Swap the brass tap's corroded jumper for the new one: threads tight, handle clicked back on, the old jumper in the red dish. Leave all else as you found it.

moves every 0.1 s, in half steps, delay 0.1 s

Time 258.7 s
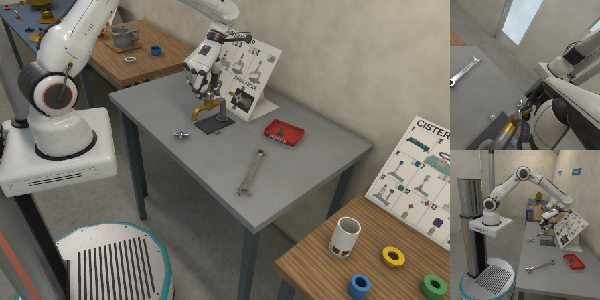C538 R482648519499600497434498425014t518539654i525586656m509563590r486559580l469559573e431543486

R506500492502594502500
R508500488502574502500
R506498486504550502500
R506498484504524500500
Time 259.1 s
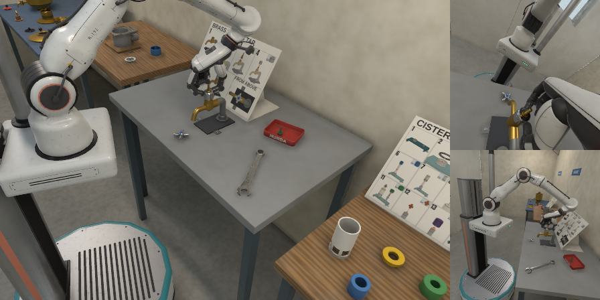C538 R483649520497600498402497483012t512541653i526584655m509564589r486560580l469559572e437544480

R506498484t514513497i502489496
hold
hold
Rt507506498i501494497
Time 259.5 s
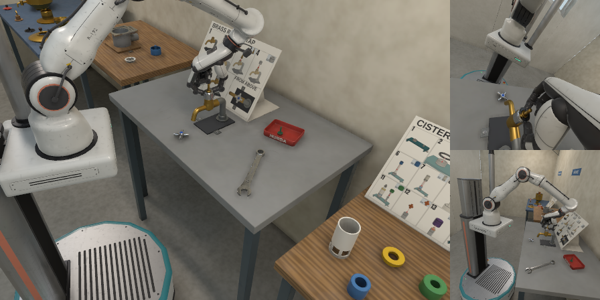C538 R483648521497600500400497492010t512543654i526584656m509564589r486560580l469559572e438543478

R506498482t500500499i500500499
Rt500498499i500501499
Ri500501499
R502500492t502498500i500500499
